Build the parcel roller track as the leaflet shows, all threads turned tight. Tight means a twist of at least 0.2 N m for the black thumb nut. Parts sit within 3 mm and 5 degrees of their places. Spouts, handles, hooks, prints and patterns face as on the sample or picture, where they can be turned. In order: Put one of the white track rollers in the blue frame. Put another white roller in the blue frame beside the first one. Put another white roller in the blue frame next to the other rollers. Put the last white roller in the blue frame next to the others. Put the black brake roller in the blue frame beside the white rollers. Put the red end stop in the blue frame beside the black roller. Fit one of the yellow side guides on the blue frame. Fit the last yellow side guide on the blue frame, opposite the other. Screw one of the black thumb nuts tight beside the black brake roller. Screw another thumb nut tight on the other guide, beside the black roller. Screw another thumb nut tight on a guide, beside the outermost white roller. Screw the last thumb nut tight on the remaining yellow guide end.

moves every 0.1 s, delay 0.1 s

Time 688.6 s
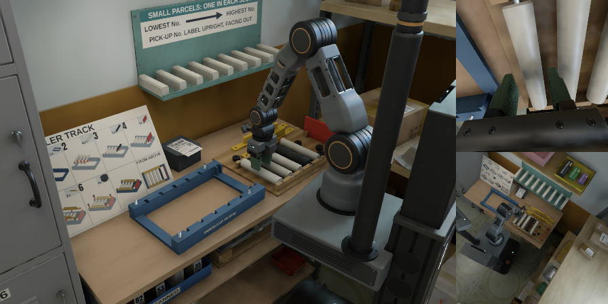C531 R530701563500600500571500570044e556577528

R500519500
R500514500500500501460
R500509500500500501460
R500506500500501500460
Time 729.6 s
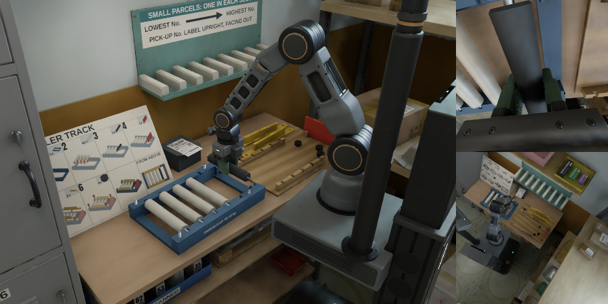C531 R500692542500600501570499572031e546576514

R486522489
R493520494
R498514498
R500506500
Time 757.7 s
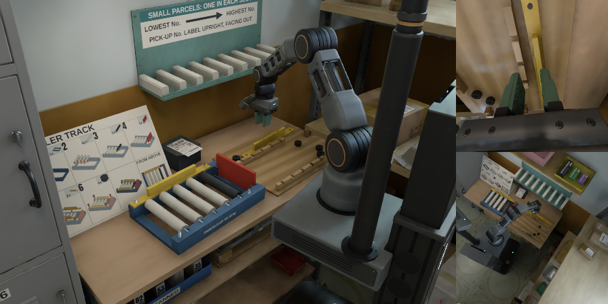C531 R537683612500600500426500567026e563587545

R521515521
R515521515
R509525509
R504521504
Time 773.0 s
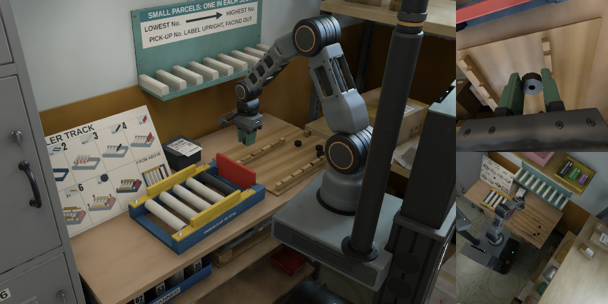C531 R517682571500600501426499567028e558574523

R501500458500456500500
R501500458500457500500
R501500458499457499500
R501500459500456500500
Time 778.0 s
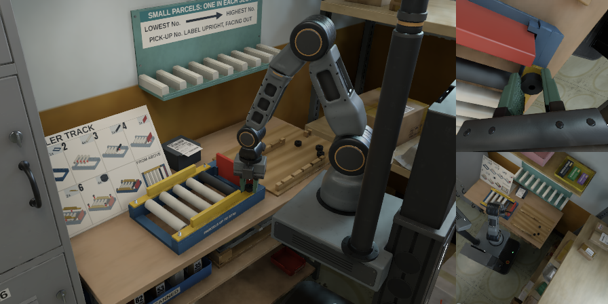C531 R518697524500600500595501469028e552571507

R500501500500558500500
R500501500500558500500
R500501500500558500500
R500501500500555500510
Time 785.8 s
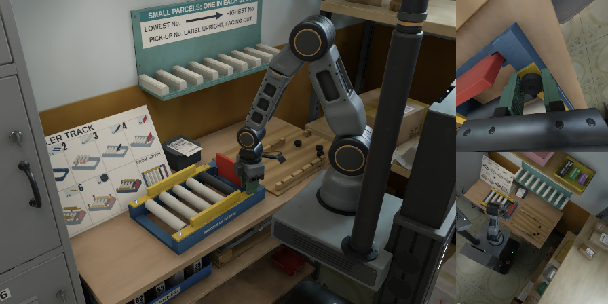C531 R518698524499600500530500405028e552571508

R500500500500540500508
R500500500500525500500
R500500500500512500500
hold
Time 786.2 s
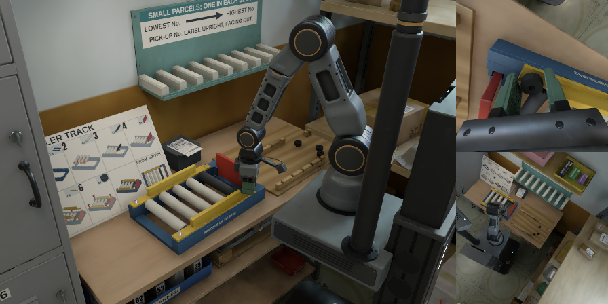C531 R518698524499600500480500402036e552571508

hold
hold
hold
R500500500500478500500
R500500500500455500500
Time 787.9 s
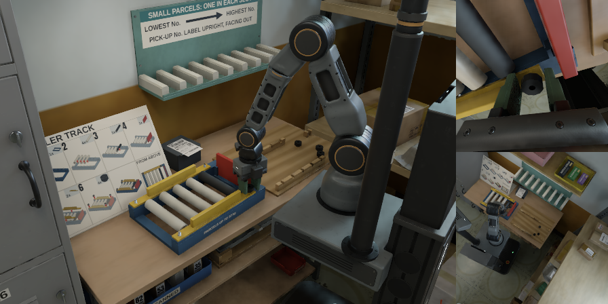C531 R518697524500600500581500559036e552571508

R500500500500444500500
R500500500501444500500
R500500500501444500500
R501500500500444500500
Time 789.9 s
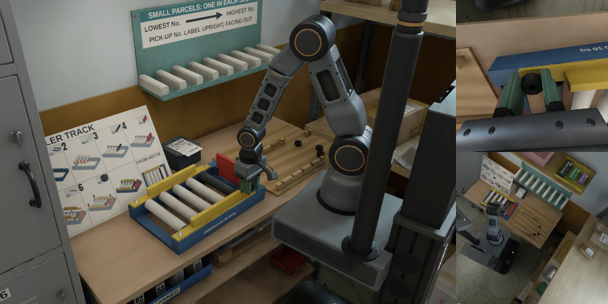C531 R518697524500600501433500425028e552571507

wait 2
R500500500500523500500
R500500500500545500500
R500500500500555500500
R500500500500556500500
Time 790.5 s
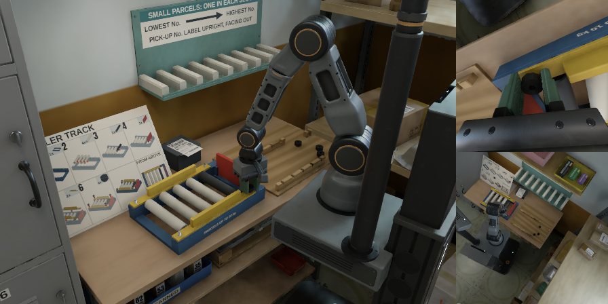C531 R518697524500600501409500458028e552571507

R500500500500556500500
R500500500500556500500
R500500500500556500500
R500500500500556501500
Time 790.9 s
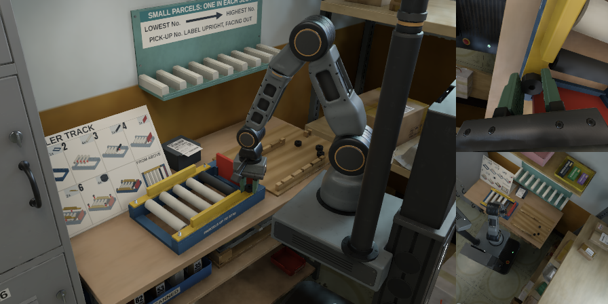C531 R518697524500600501407500536028e552571507

R500500500500556501500
R500500500500556501500
R500500500500556500500
R500500500500556500500
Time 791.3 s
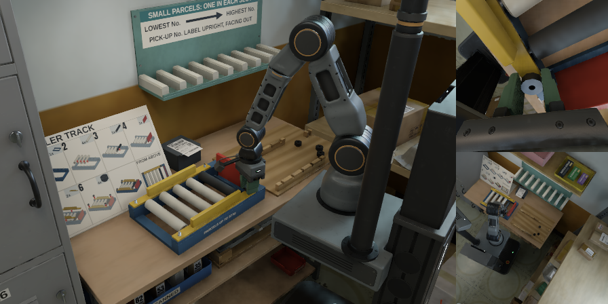C531 R518697524500600500462500592028e552571508

R500500500500556500500
R500500500500556500500
R500500500500556500500
R500500500500556500500
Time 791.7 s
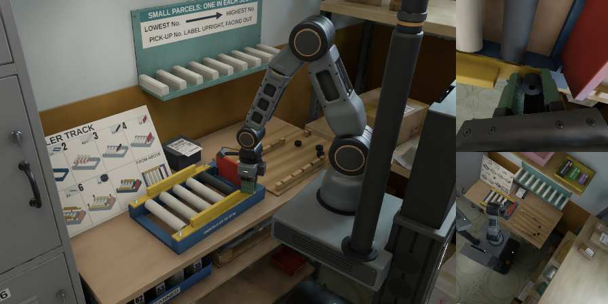C531 R518698524500600500540500592028e552571508

R500500500500557500500
R500500500500556500500
R500500500500556500500
R500500500500556500500
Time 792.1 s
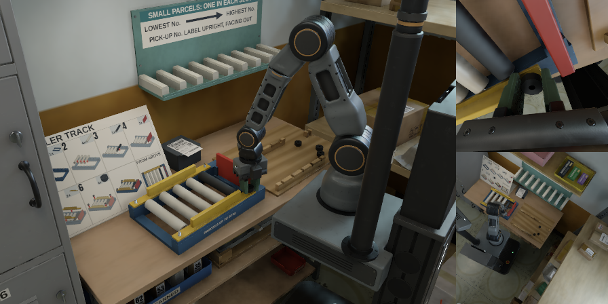C531 R518698524500600500594500534028e552572508

R500500500500556500500
R500500500500556500500
R500500500500556500500
R500500500500556500500
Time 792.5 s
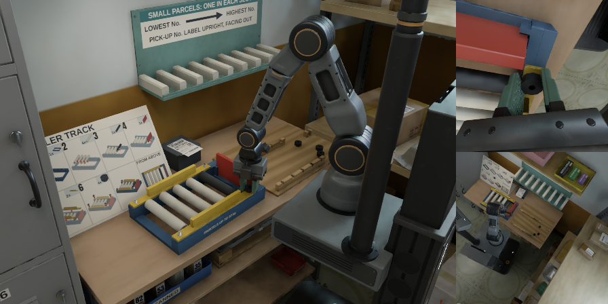C531 R518698524500600500590500456028e552572508

R500500500500556500500
R500500500500556500500
R500500500500556500500
R500500500500554500510
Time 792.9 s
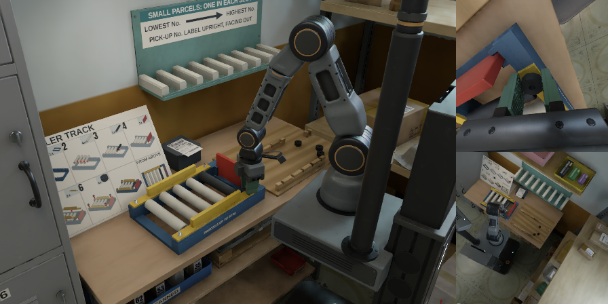C531 R518698524500600500530500405028e552572508

R500500500500541500508
R499500500500525500500
R499500500500511500500
R500500500500504500500
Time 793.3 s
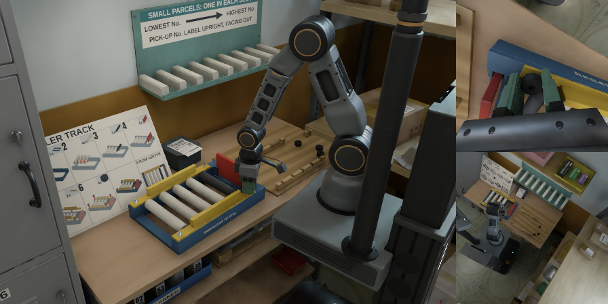C531 R518698524500600500479500402031e552572508

hold
hold
hold
hold
R500500500500477500500
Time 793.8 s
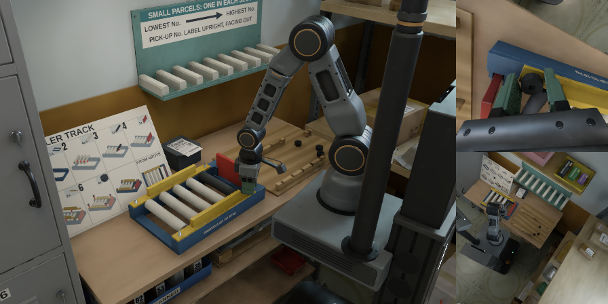C531 R518698524500600500478500402036e552572508

R500500500500455500500
R500500500500445500500
R500499500500445500500
R500499500500445500500
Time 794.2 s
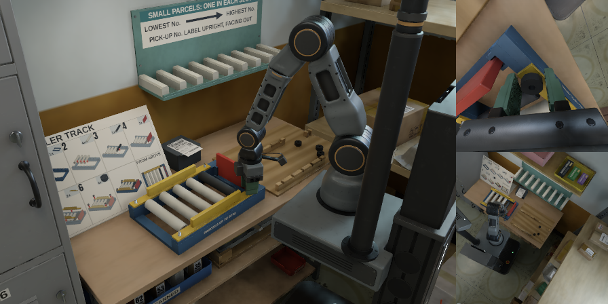C531 R518698524500600500537501407036e552572508

R500500500500445500500
R500500500500444500500
R500500500500444500500
R500500500500445500500
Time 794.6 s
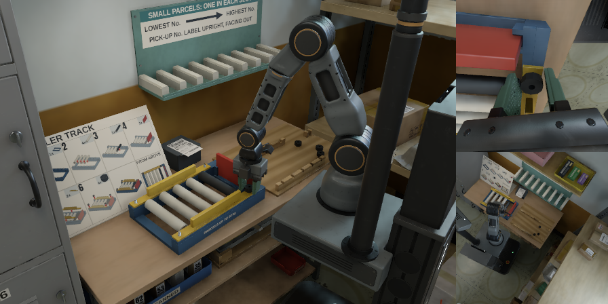C531 R518698524500600500593501462036e552571508

R500500500500445500500
R500500501500444500500
R500500500500444500500
R500500500500445500500
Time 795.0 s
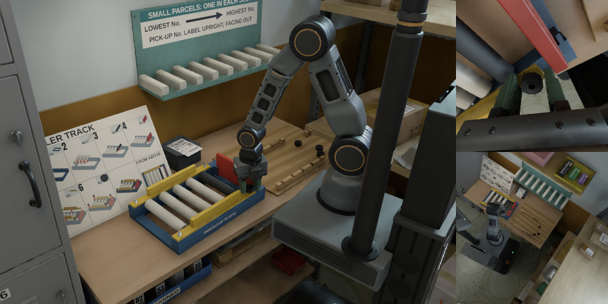C531 R518698524499600500592500540036e552571508

R500500500500445500500
R500500500500445500500
R500500500500445500500
R500500500501444500500
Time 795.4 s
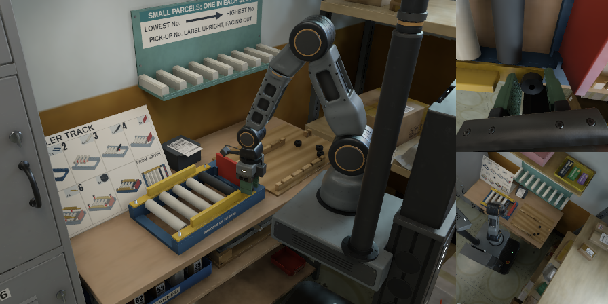C531 R518698524499600500536500593036e552571508

R500500500501444500500
R500499500500444500500
R500499500500445499500
R500500501500445500500
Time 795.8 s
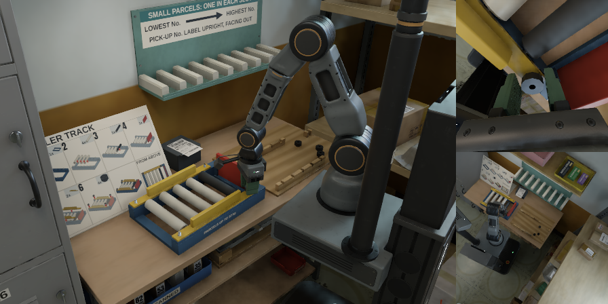C531 R518697524500600500458500591036e552571508

R500500500500444500500
R500500500500445500500
R500500500500445500500
R500500500500445500500
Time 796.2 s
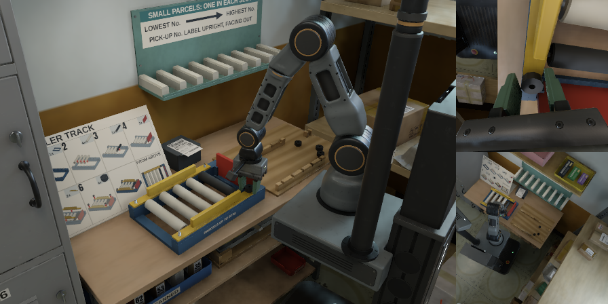C531 R518697524500600500406500533036e552571508

R500500500500444500500
R500500500500444500500
R500500500500447500493
R500500500500460500500
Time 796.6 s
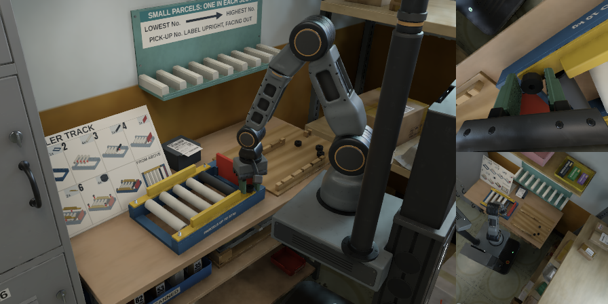C531 R518697524500600500410500456036e552571508

R500500500500475500500
R500500500500489500500
hold
R500500500500499500493
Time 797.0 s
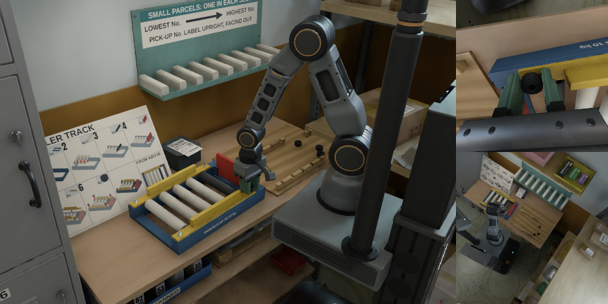C531 R518698524500600500429500430029e552571508

hold
R500500500500500500493
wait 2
R500500500500522500500
R500500500500544500500
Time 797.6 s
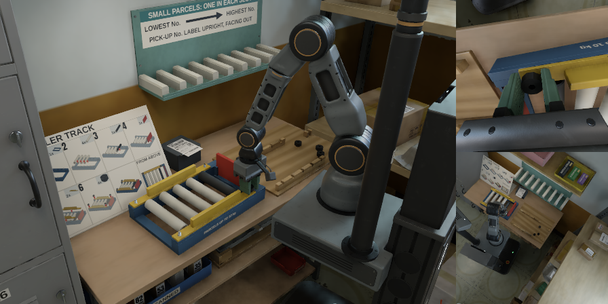C531 R518698524500600500429500429028e552571508

R500500500500554500500
R500500500500555500500
R500500500500555500500
R500500500500555500500
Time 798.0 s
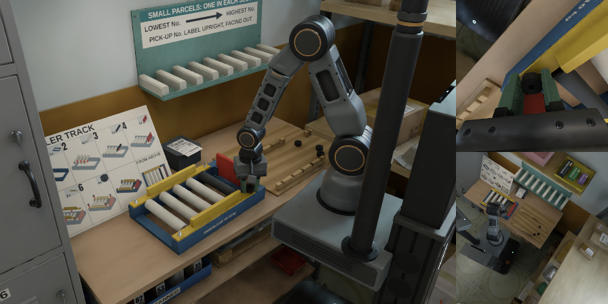C531 R518698524500600500400500491028e552571508

R500500500500554500500
R500500500500554500500
R500500500500555500500
R500500500500555500500
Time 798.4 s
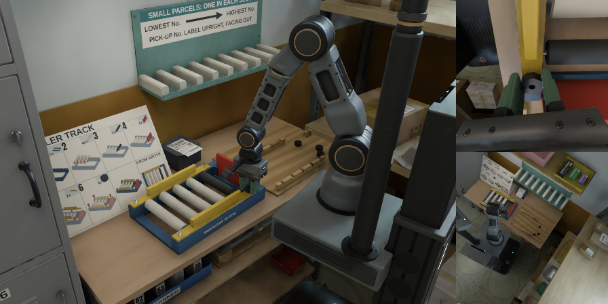C531 R518698524500600500423500564028e552571508

R500500500500555500500
R500500500500555500500
R500500500500554500500
R500500500500554500500
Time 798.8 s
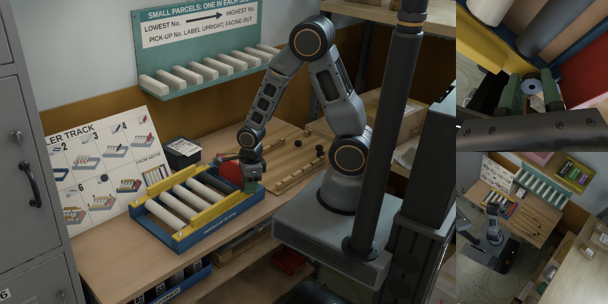C531 R518698524500600500492500600028e552572508

R500500500500555500500
R500500500500555500500
R500500500500555500500
R500500500500555500500
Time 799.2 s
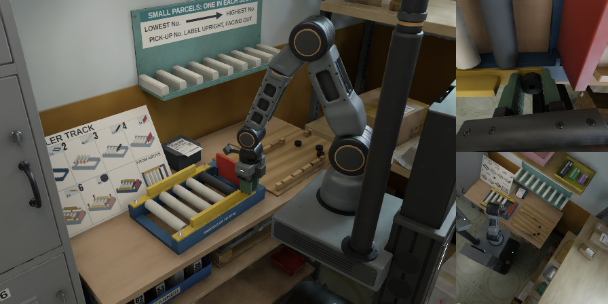C531 R518698524500600500565500576028e552572508

R500500500500554500500
R500500500500554500500
R500500500500555500500
R500500500500555500500
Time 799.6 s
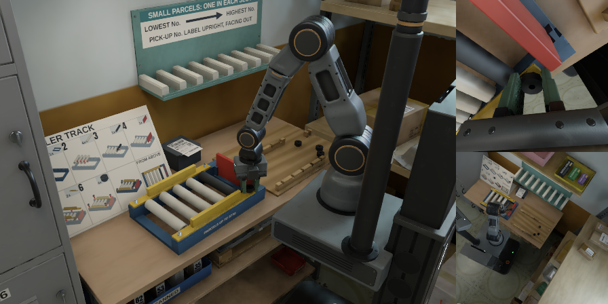C531 R518698524500600500600500508028e552572508

R500500500500555500500
R500500500500553500500
R500500500500547500500
R500500500500539500500
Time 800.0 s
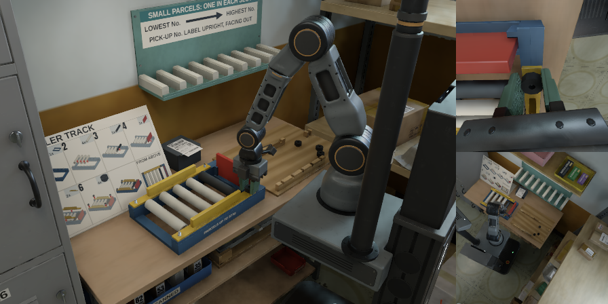C531 R518698524500600500577500436028e552572508

R500500500500531500500
R500500500500523500500
R500500500500514500500
hold
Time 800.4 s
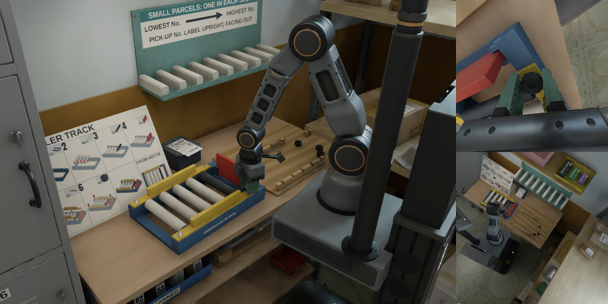C531 R518698524500600500542500409029e552572508

hold
hold
R500500500500518500500
R500500500500534500500
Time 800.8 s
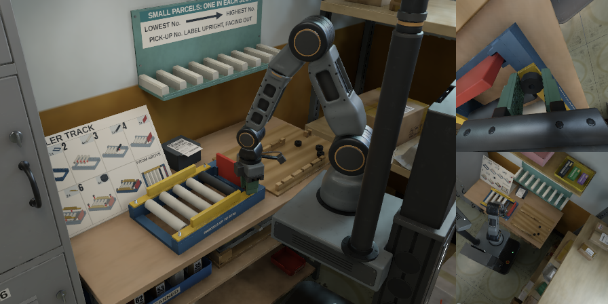C531 R518698524500600500538500407029e552572508

R500500500500534500500
R500500500500524500500
R501500500500513500500
R501500500500506500500
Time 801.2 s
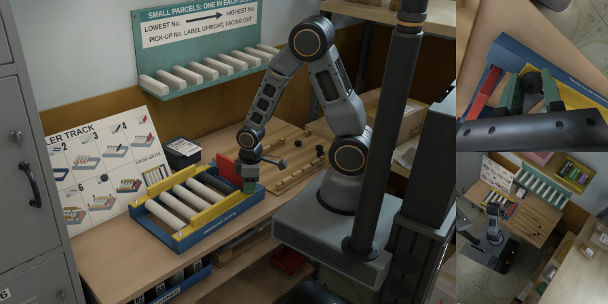C531 R518698524500600500498500400029e552572508

hold
hold
R501500500500502500510
R501500500500501500509
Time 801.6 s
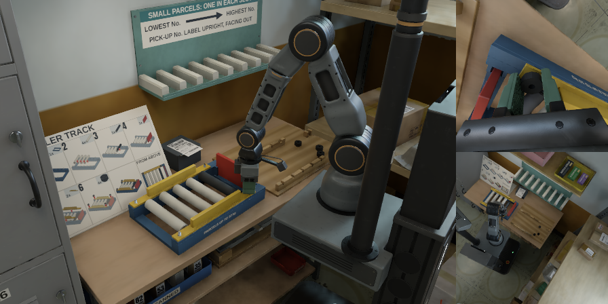C531 R518698524500600500494500400028e552572508

hold
hold
hold
hold
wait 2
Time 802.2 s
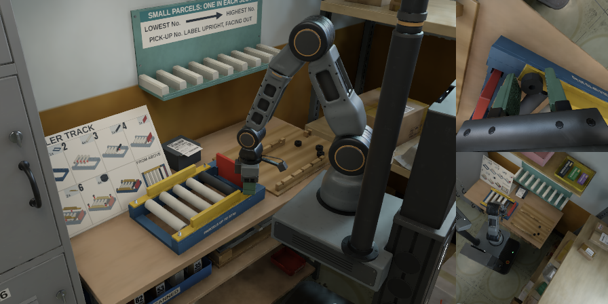C531 R518698524500600500493500400037e552572508

R500491500
R501481501500499500500
R505470508500493500500
R509466517500484500503
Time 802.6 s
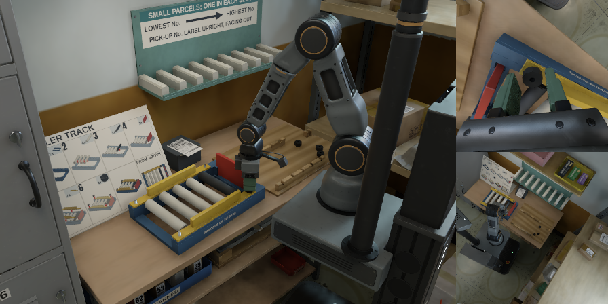C531 R518693524500600500495500400037e555570506

R517473531500472500500
R524484543500461500500
R528494549500456500500
R528499550500454500500
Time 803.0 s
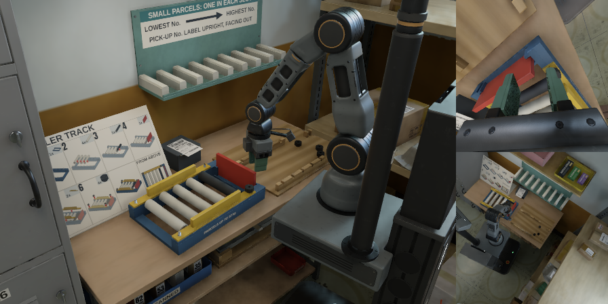C531 R526683538499600500538500407040e567566505

R529501550501454499500
R529501551501454499500
R529501550501454499500
R528501550501454500500
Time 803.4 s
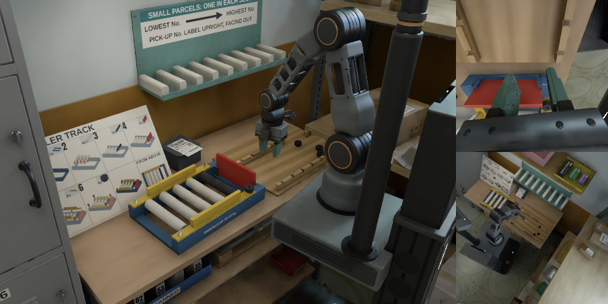C531 R538683559499600500586500450040e569567513

R528501550501454500500
R529501551501454499500
R529501551501454499500
R528501551500454499500
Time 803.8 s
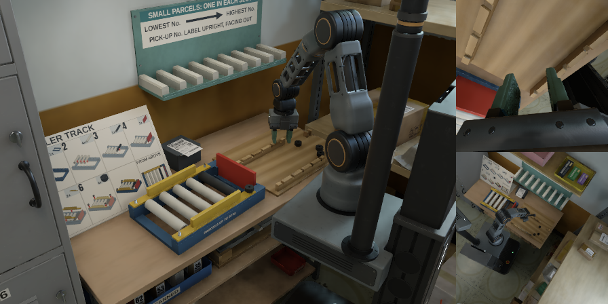C531 R550683579500600500599500513040e571570523

R528501551500454499500
R528501550501454500500
R528502548501456500500
R526504546501459500500
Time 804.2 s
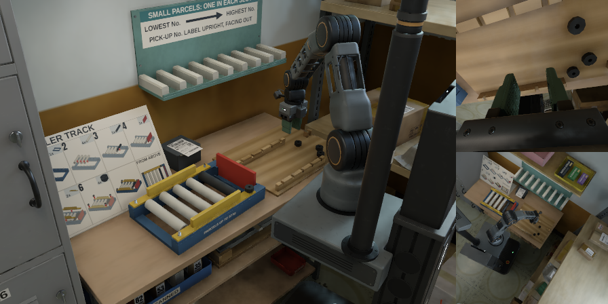C531 R562683600499600500571500571040e574576535

R522509540500464499500
R518514533500470499500
R513522524501478500500
R509528516501486500500
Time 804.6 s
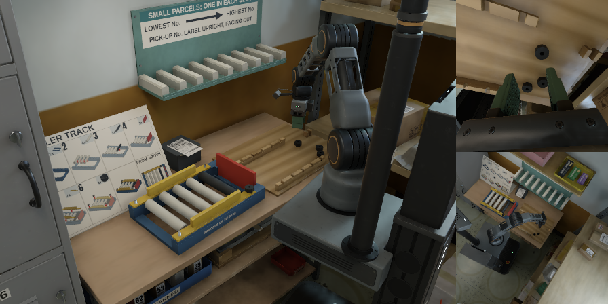C531 R571687615500600500529500596040e578585547

R504532508501493500500
R501531503
R500525500
R500517499
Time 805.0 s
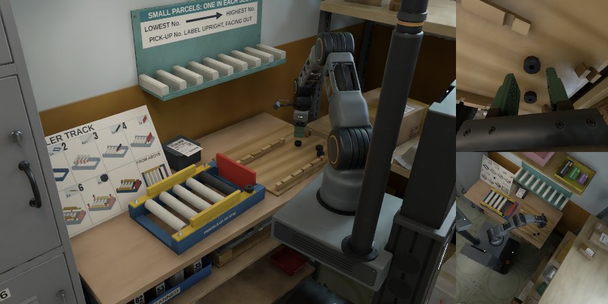C531 R573699618500600501520500598040e578592554

R500508500
hold
hold
hold
R500506500
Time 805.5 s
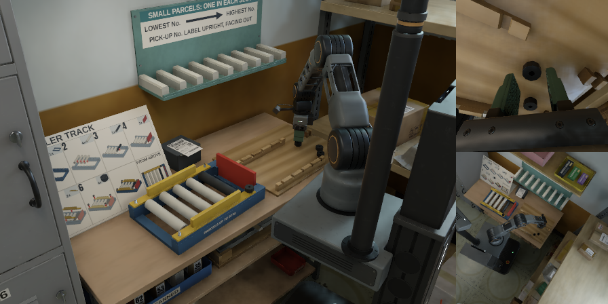C531 R573702618500600501520499598040e578595556

R500512500
R500516500
R500515500500499500493
R499511500
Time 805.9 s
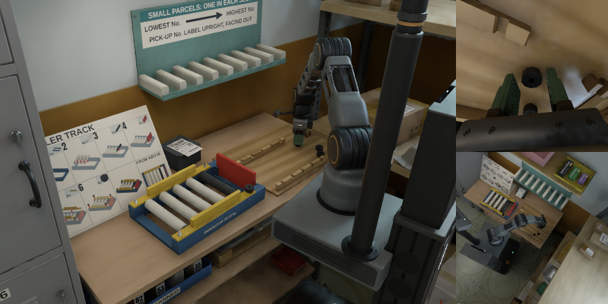C531 R573707618500600501520499598040e578597557

R499507500
R500503500500500500493
hold
R500500500500501500493
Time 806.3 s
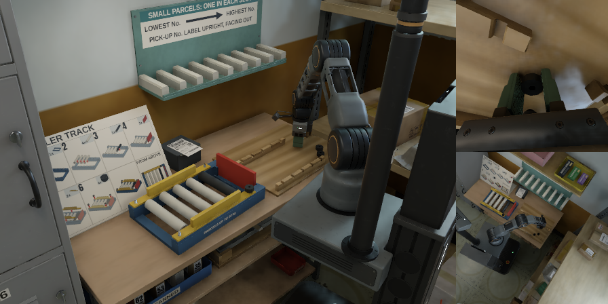C531 R573710618500600501520500598028e578599559

hold
R500500500500500500493
hold
hold
R500492500
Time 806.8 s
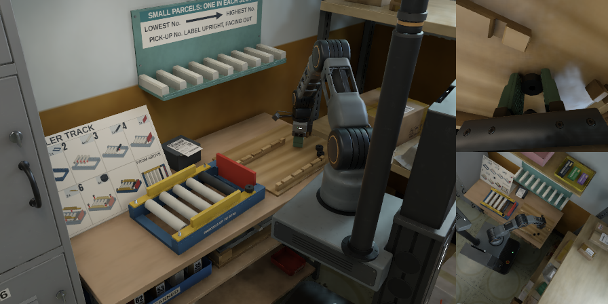C531 R573710618500600501520500598028e578599559

R500481500
R500467500
R499457499
R495450497500496500500
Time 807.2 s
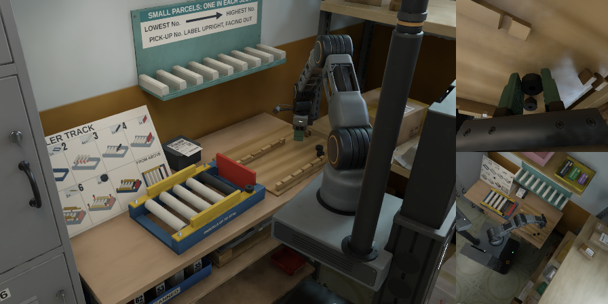C531 R573700618500600501520499598028e578595556

R487451492500490500500
R473464483499478499500
R460480474499468499500
R452492470500462500500
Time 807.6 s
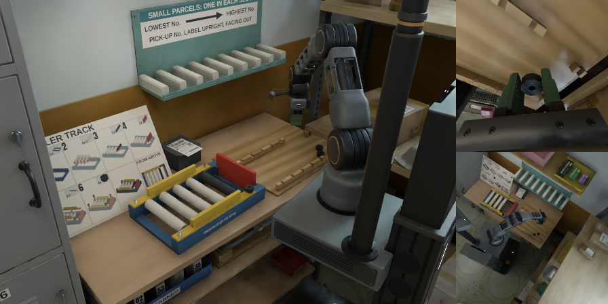C531 R565683613501600501498499600028e576584546

R451498469500461501500
R451500469500460500500
R452500469499460500500
R452500469499460500500
